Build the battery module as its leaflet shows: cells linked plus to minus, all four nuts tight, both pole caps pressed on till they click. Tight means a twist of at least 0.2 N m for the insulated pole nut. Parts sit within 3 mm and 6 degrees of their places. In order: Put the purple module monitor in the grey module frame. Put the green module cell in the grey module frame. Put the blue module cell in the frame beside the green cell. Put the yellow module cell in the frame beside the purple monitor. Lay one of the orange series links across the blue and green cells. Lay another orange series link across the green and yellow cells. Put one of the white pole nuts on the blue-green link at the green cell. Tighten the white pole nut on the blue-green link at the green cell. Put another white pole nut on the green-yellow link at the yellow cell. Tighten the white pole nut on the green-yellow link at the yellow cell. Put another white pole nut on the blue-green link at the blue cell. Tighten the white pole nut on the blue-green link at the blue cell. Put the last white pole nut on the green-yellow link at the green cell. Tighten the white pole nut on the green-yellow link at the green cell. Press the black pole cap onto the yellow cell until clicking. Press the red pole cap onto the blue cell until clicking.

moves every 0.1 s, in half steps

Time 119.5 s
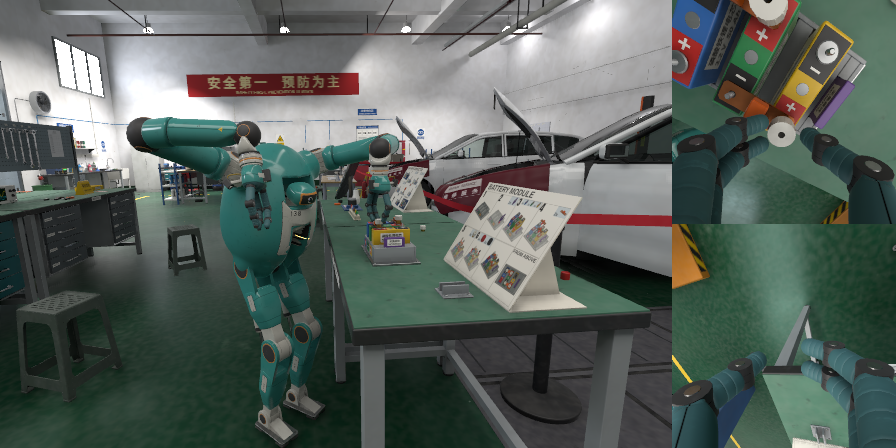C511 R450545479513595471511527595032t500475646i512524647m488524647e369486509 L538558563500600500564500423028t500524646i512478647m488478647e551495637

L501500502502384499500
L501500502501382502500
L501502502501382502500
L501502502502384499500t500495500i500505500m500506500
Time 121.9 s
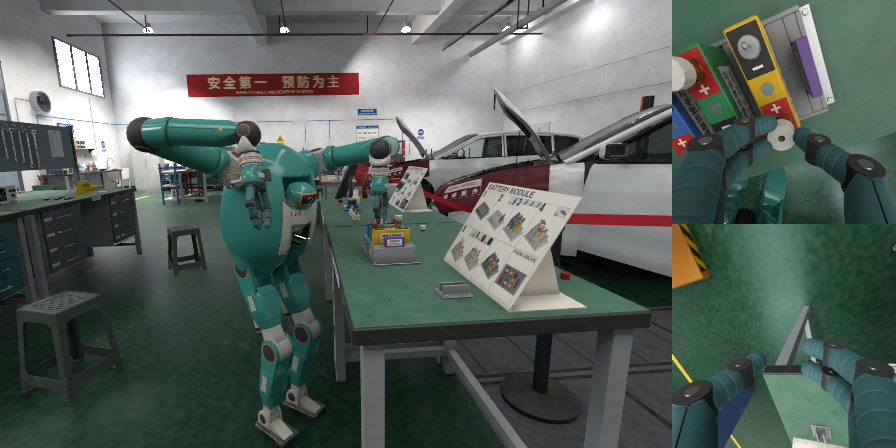C511 R450545479513595471511527595032t500475646i512524647m488524647e369486509 L538559563500600500458500409016t500517645i512486646m488483647e551498636

L497498499498614501500
L496498500497616499500
L496498500497608499500
L497496499500566500500t500484493i500510496m500517494
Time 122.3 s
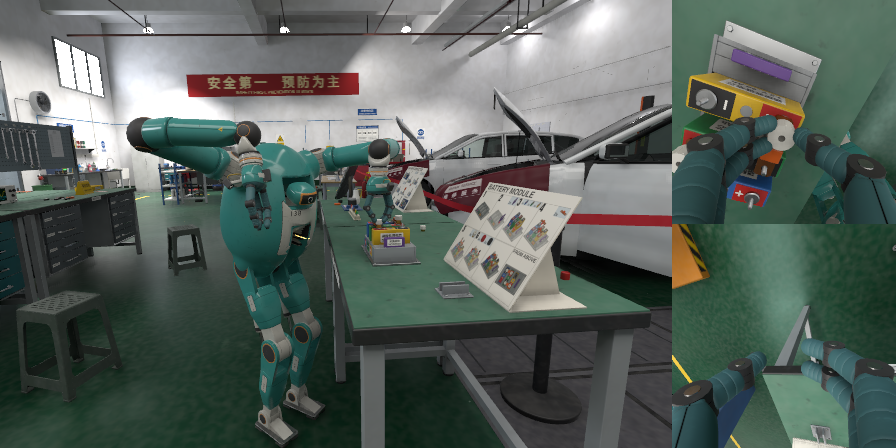C511 R450545479513595471511527595032t500475646i512524647m488524647e369486509 L537559563500600500406500467016t500517645i512486646m488483647e551500636

L500496500500524500500t500485494i500509497m500516494
Lt500483493i500511496m500518494
L500498500t500481491i500513495m500519492
Lt500479489i500514494m500521491
Lt500479490
L497496499m500520492
hold
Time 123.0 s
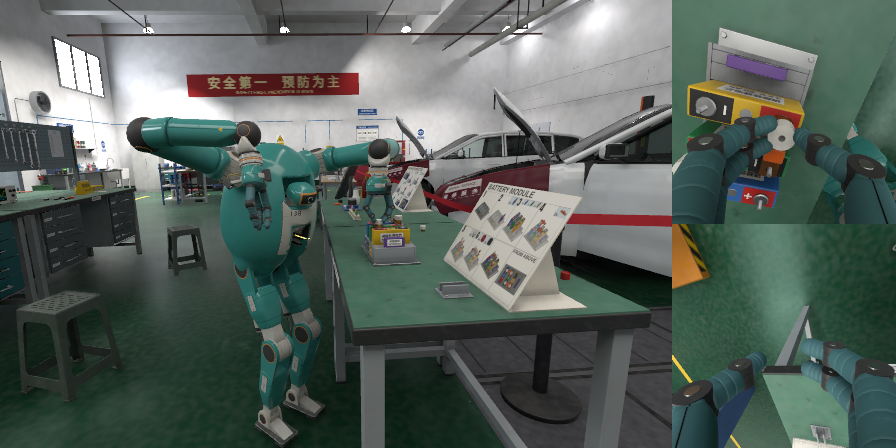C511 R450545479513595471511527595032t500475646i512524647m488524647e369486509 L537559563500600500404500471016t500517645i512486646m488483647e551500636

hold
L497496499498536501500t500476488i500516493m500523490
L496496500498572501500t500475487i500517493m500524489
L496494502498586501500
